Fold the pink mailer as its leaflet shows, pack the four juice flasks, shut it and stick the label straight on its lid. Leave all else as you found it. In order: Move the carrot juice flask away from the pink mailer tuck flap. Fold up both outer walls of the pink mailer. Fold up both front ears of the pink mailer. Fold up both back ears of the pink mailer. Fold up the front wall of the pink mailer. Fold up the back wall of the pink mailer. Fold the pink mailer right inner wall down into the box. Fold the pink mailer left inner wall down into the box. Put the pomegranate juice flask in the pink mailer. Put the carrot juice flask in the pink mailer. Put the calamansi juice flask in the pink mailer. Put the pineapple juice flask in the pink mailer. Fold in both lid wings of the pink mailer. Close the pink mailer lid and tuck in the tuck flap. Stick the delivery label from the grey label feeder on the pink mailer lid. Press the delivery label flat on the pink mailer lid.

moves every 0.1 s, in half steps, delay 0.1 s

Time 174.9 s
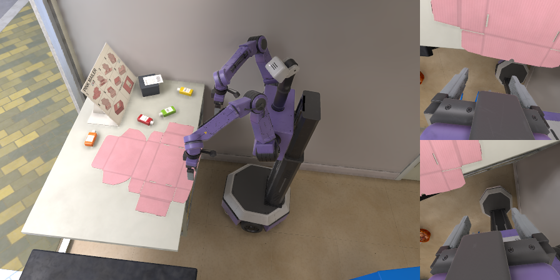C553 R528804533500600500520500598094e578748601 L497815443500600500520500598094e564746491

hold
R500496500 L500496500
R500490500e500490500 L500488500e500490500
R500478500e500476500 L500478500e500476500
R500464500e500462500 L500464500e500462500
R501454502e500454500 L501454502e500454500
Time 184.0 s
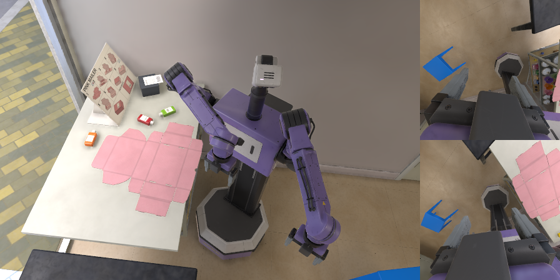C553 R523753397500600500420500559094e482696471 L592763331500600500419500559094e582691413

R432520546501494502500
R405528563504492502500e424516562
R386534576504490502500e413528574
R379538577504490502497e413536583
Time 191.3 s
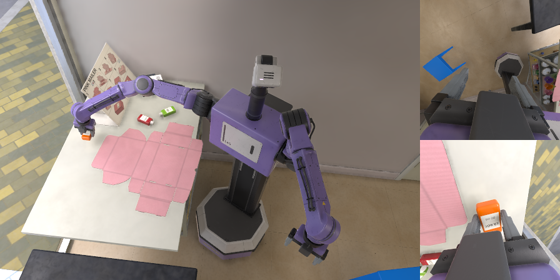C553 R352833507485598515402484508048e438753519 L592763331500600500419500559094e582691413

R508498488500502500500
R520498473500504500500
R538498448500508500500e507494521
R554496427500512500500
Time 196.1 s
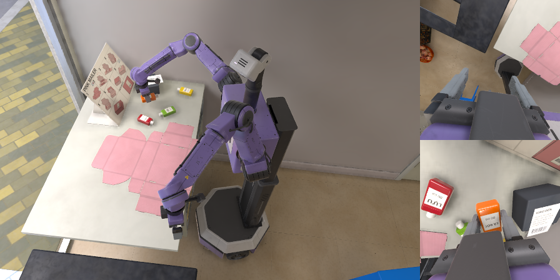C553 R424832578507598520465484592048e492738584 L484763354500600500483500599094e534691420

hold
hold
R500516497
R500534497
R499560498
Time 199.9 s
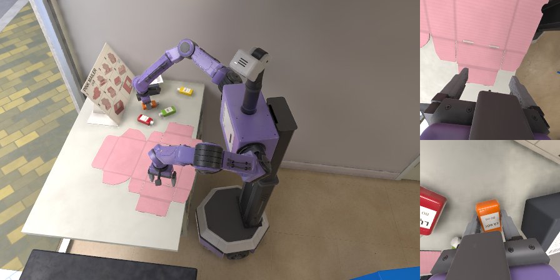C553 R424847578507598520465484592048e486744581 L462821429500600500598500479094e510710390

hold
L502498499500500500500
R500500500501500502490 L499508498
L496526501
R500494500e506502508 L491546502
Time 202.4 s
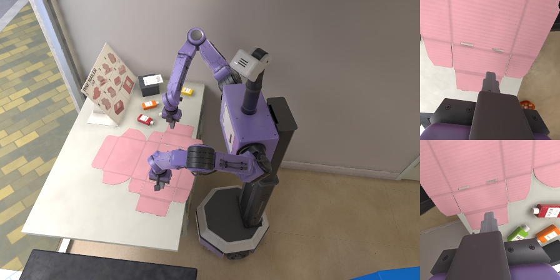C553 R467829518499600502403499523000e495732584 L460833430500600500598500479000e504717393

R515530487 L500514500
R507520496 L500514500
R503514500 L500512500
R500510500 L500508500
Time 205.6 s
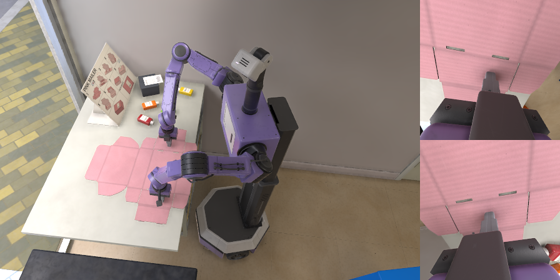C553 R460849504500600500400500509000e477741566 L459849419499600500599501490000e498726391

R398514470498476501500 L470512473499476498500
R392514473500476500500e479536465 L466512481500474500500
R392514476500476500500 L467512486500474500500
R397514479500478500500 L467512488499476498500
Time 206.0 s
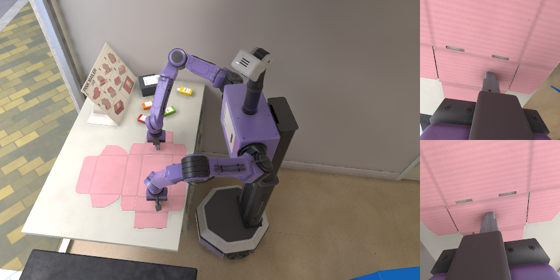C553 R444849498500600500400500495000e473745559 L455849414499600500600501505000e498727389

R407512481500480500500 L470512491499480498500
R423510483498484501500 L474510493500484500500
R447506486498488501500 L479504494500488500500
R472490495 L491490495
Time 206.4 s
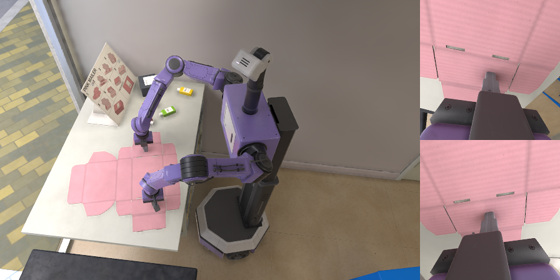C553 R429849495501600500402501482000e470751552 L451849412500600500598500517000e497729390

R498474504 L506472495
R532460520e516468541 L539454488500502500500e533450480
R570456538500502500500e527460564 L574448480e548436473
R596458553500504500500e538458580 L602450473500504500500e561428470
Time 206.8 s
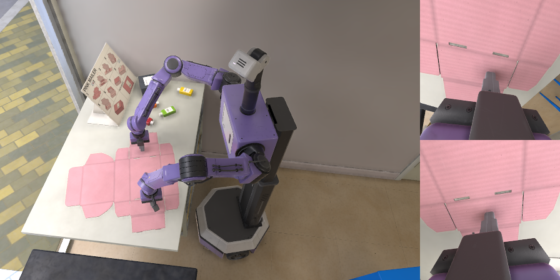C553 R427846495500600500402500480000e470749553 L451846411500600500598500520000e500725389

R608464559500504500500e547458585 L610456466500504500500e566432474
R608470561500504500500e554466588 L591468466500504500500e559446474
R599474561e557476585 L564480468499504498500
R575482553502502499500 L536494478
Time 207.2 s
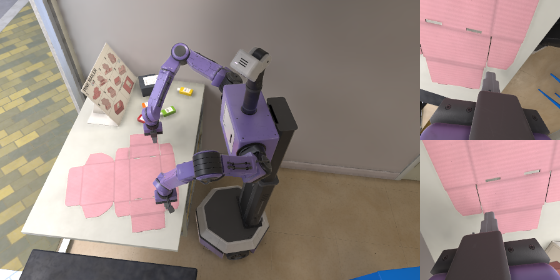C553 R445839505499600499402499482000e478741569 L469837405499600500598501518000e511713384

R546494540 L517502489
R520504525 L505510496
R506510511 L499512498
R501510504 L499512498
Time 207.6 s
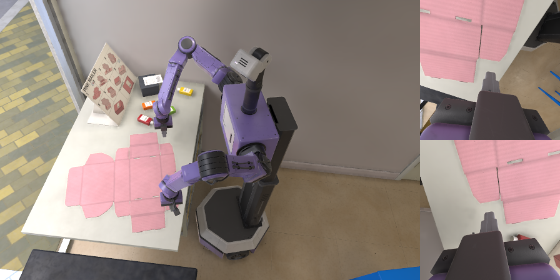C553 R455837512499600500402499483000e486740578 L474837402500600500599500516000e514711382

R500510500 L500508500
L500504500
hold
hold
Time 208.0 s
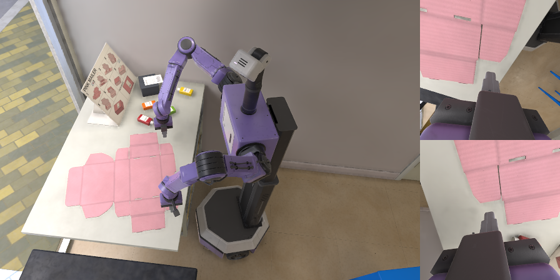C553 R455839513500600500402500483000e485740578 L474839402500600499599500516000e512712383

R498514501500504500500 L498514501501498502500
R497528500500508500500 L497530500501494502500
R496548501500510500500 L496550501500490500500
R494558499499512498500e481530487 L494560499500488500500
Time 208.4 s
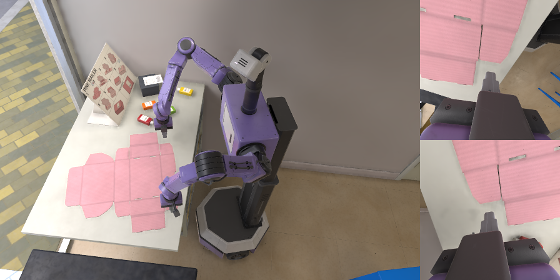C553 R455841513500600500401500485000e484741577 L474841402500600500598500518000e511713383

R496552501 L496552501
R497536500500506500500 L497536500
R502516499 L501516502500498500500
R502506496 L503506503
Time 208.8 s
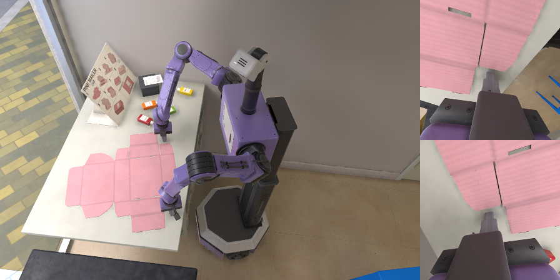C553 R454850513501600500400501490000e481745575 L472850403500600500597500523000e505719387

R504504489 L500504510
R506504482 L498504517
R505504478 L497504521
R503504479 L497504518
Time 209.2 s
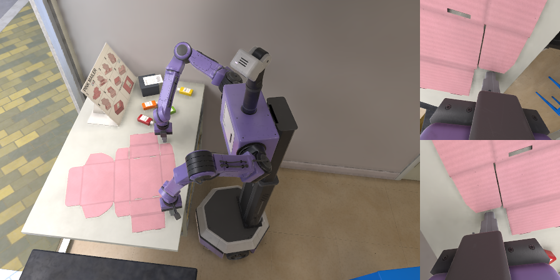C553 R455850512500600500400500491000e480745573 L473850404500600499597500523000e503719389

R503502485500500497500 L496504514502500499500
R501502486498500494500 L496502514505500496500
R501500486500500484500 L496502514507500486500
R501498486500498474500 L496498514509502477500
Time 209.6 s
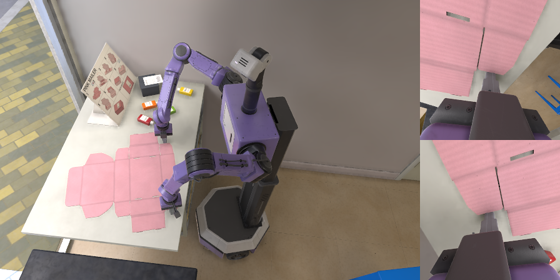C553 R455850511501600502400501491000e479745572 L472850404501600498597499524000e503719389

R500494484499494470500 L496494514511506473500
R502490483497488471500 L496490514512512474500
R502482483495482481500 L496482517512518483500
R505474481491480489500 L495476519511520491500
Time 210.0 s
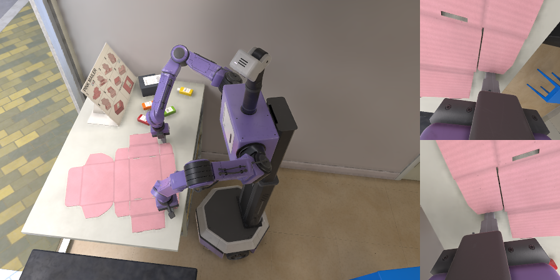C553 R454850511516599505402517488000e477746568 L472849404516599501597484520000e503725382

R506468476491484495500 L496468524509516498500
R507462471e504494505 L496464529
R508462465 L494462536
R510462458 L493464542
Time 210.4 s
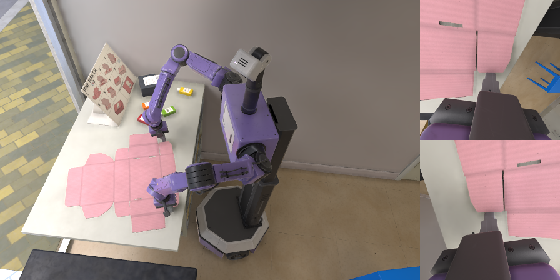C553 R454843510520598506405521478000e477744568 L472843405521598500597479510000e505723380

R512466451 L492468550
R511472444 L490472557
R511482439 L488482564
R511492439494500499500 L488490564506500501500
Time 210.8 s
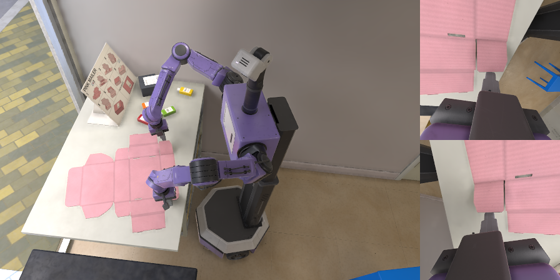C553 R456836504520598505405521478000e477741566 L471836411520598501597480510000e506719382

R509496438497502505500 L487498566502498506500
R510498440498504510500 L488500564500496510500
R514506439497506515500e487494459 L493506563499496514500e487492544
R513514440497506518500e487498459 L493514560497494518500e487492550
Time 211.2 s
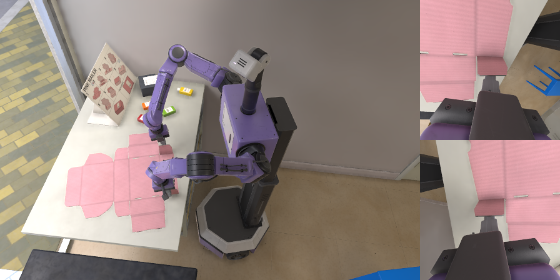C553 R457835493518598503404518478000e474739559 L469835422518598503598482511000e505718388

R512526443495506519500e486502457 L492526556498494520500e484494560
R508534450495506519500e486504455 L491534552498494520500e484496568
R508542460497506515500e487510456 L493542542498494517500e482504567
R506544466497504513500 L494546534499496514500e481512562
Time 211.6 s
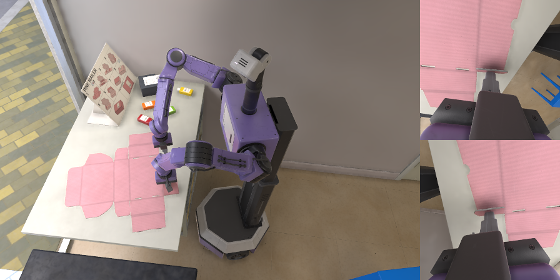C553 R459839483507600501402507482000e472739551 L468839432507600501599493514000e502717399

R505542478499502508500 L498542523498498510500e481518547
R503536485 L499536514e484520531
R502524493 L498522507e490514516
R499508498 L498508501
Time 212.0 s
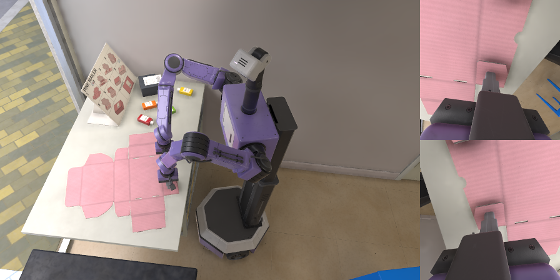C553 R460847478501600500401501483000e470742544 L467847437500600500599500516000e498720409

R498484507 L501484494
R496460517 L503462485
R493436532 L504436468
R493424545498500501500e528458562 L507424455
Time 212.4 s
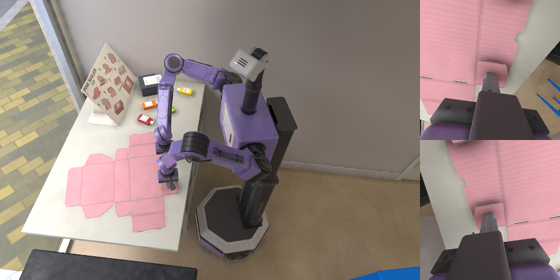C553 R459843480500600500401500484000e471738548 L467844436500600500599500516000e501716405

R485424557e533466574 L506424441
R471432565e535476577 L497432430
R441450567501500502500e529490567 L469450419500498500500
R415470563501500502500 L441470413500498503500
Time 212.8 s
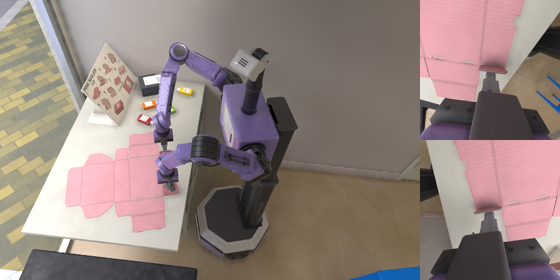C553 R457832488500600499401499484000e476733558 L468832427499600500599501516000e508710396

R392488551501500504500 L417488415498500504500
R381498541 L402498420498500504500
R377504534499500506500e486528493 L395504426498500504500
R375504531499500506500e482534484 L390504430499500506500
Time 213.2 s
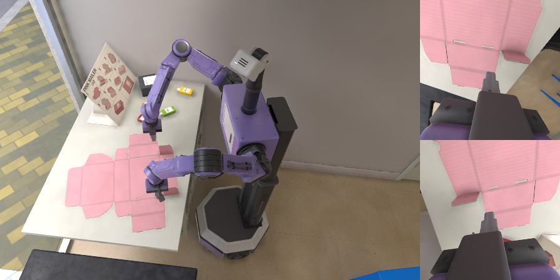C553 R440828498498600499401498483000e478735564 L455828412497600500599503516000e509713386

R375506528498500507500e478536477 L390506433498500507500
R374508524501500507500e474538462 L390506436498500507500
R378518515501500507500e472546453 L392516444498500507500
R387526505499500506500 L395526457
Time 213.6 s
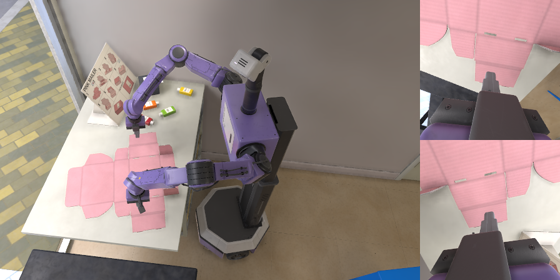C553 R418829504495600499401495484000e474741560 L435829400495600499598505516000e503724382

R412530497499500506500 L416532474499500506500
R441528494 L440530487
R471522496 L471522496
R490516498 L488514502
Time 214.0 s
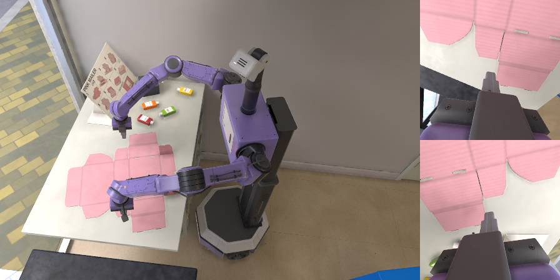C553 R401834504493600499402493483000e469750550 L419834393493600499598507517000e496737384

R499512498 L500510503
R502510499 L500510503
hold
hold
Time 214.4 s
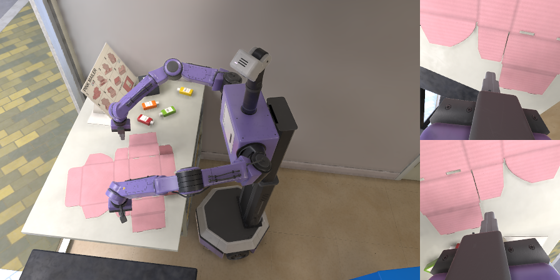C553 R399836504492600499402492483000e469752548 L418836393491600499598509516000e495740385

hold
hold
hold
hold
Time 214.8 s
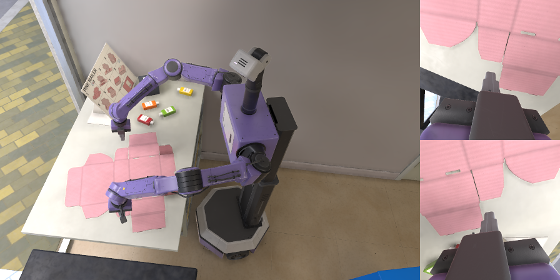C553 R399837504492600499402492483000e469752548 L418836393491600499598509516000e495740385

R499514498500498500500 L500514500500502500500
R496530498500494500500 L502530499498504501500
R493554498500490500500 L502554499497506500500
R492566499500488500500 L500566500497508500500
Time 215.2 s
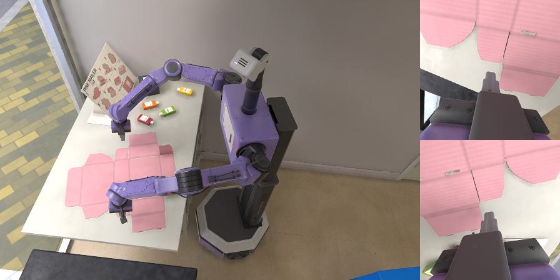C553 R399839504492600499402492482000e469753548 L418839393491600499598509515000e495742385

R496562498500490500500 L500562500500508500500
R497546500 L500546500
R499524498500498503500 L501524502
R500508497 L503510503
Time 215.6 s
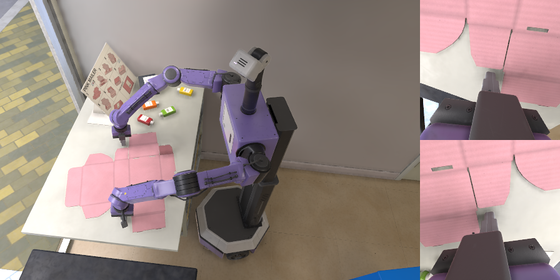C553 R398849503492600498403492476000e468760544 L418849393491600499599509511000e493749386

R502504490 L500504510
R503504485 L497504515
R503504479 L497504521
R503504479 L495504519
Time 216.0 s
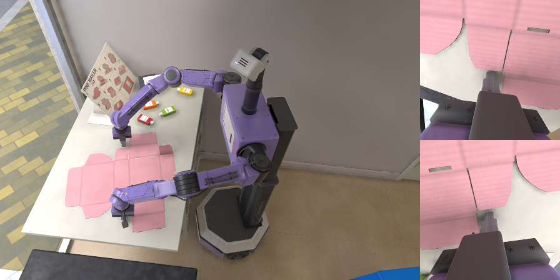C553 R398850503491600498403491476000e468760544 L418850394491600498599509511000e492749387

R503504485 L496504517500500500500
R501502486497500503500 L496502514500500503500
R501500486495498512500e502490522 L496500514499500514500
R501498486492500522500e508476538 L496498514499500524500
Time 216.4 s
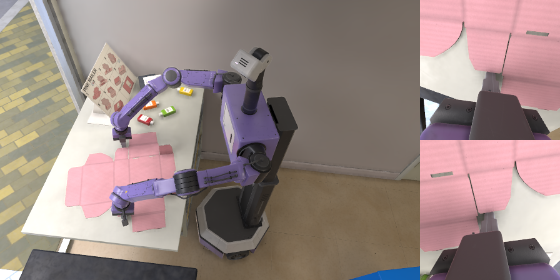C553 R398850501490600499403490476000e467760543 L418850395491600497599510511000e492749388

R501494486492504528500e508472540 L496494514499496530500
R503490485489510527500e508466535 L497490515502490527500
R506482482488516517500 L498484517505482522500
R507474481486520509500 L500476518509480514500
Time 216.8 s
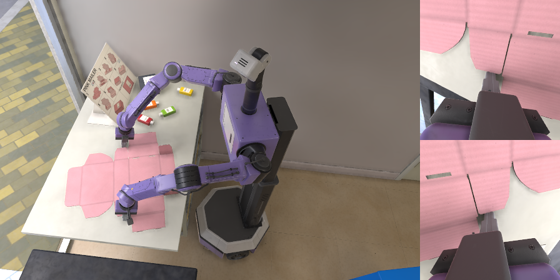C553 R398849501475597498405475479000e469755549 L417849395476597493596525513000e493741389

R509468477488516502500 L499468524508484506500e507476502
R510466471 L497464528e509478498
R509464464 L494464534e507480502
R508464457 L492466540506500501500
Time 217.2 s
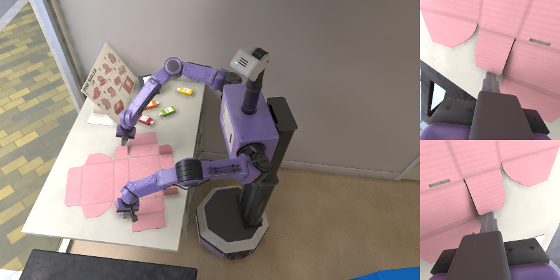C553 R399843500470595497405470490000e470749550 L418843397471595492593530523000e495734391

R510466450 L491468549
R512472443 L489472556
R512482436 L487482563
R510492434498498494500 L487492566505502496500
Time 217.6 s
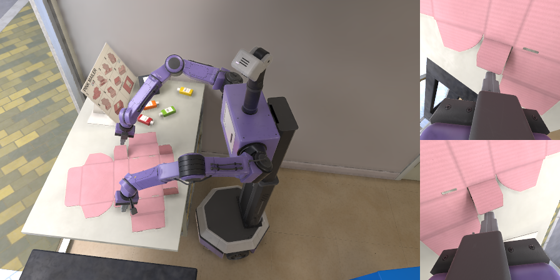C553 R400836495470595496405470490000e470746549 L417836402470595492592531524000e496730393

R507498437499498493500 L487500566504502492500
R509500438501496489500 L487502566504504489500
R511508439503494485500 L488510564503506485500
R511518439505494481500 L487518560503506482500
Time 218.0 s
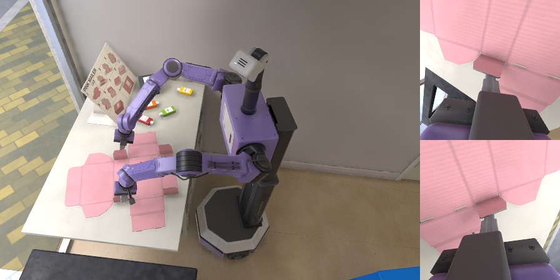C553 R402835483474596495404474489000e468746541 L414835413474596495594526523000e494732398

R510528443505494481500 L489530556503506479500
R508538450505494481500 L488538549505506481500
R508544460503494485500 L492544540503506485500
R507546468501496489500 L496546532501504489500
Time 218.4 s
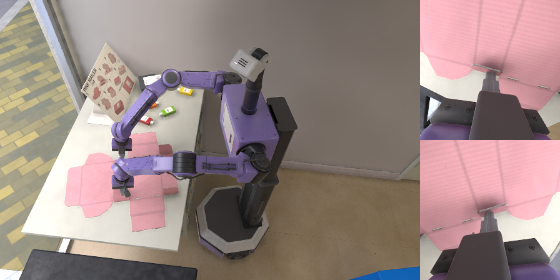C553 R403839473486599497402486485000e467753529 L413839423486599497597514520000e490743404

R506542479501498494500 L498542523501502494500
R504532486 L499534514
R501518494
R498500501 L499500498
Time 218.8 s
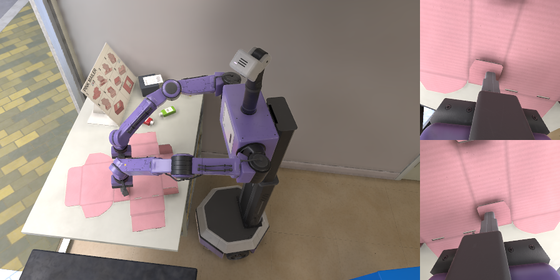C553 R404847469492600498402491483000e468761521 L412847428491600498598509518000e488753408

R497474513e495488522 L501474489
R494448524 L504450476
R492428540 L508428462
R494422549 L515420452
